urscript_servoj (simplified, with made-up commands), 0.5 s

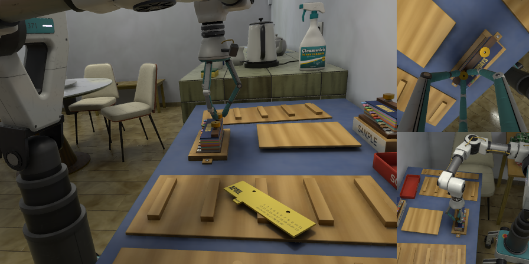R joints 103 -1 -93 83 -84 88 68, 448 197 877, 0 0 -100, -96 -28 0, 17, tips 0 -13 198, 15 9 199, -12 8 198. Torso joints 254. Camera 606 -539 1084, -27 91 -32, 96 26 -8
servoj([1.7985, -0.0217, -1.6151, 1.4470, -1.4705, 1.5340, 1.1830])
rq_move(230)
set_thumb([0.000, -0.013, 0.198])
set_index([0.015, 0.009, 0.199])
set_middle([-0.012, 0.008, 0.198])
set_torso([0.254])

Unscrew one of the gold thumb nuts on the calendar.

servoj([1.7721, -0.0196, -1.5844, 1.4476, -1.4990, 1.5667, -0.1107])
rq_move(252)
set_thumb([0.001, -0.007, 0.196])
set_index([0.001, -0.001, 0.193])
set_middle([-0.001, 0.006, 0.195])
